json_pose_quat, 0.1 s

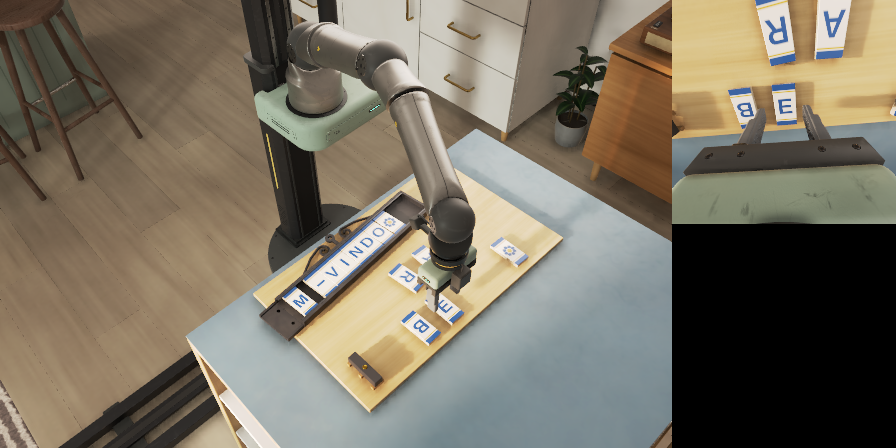R 701 -235 58, 0 0 -100, 2 100 0, 53. Base. Camera 1140 -811 1091, -53 40 -75, 66 74 -7
{"arm": {"position": [0.701, -0.235, 0.058], "rotation": [0.002, -0.011, -1.000, 0.002], "gripper": 0.053}, "base": [0.000, 0.000, 0.000]}

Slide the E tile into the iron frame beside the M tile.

{"arm": {"position": [0.703, -0.234, 0.052], "rotation": [-0.001, -0.013, -1.000, 0.002]}}
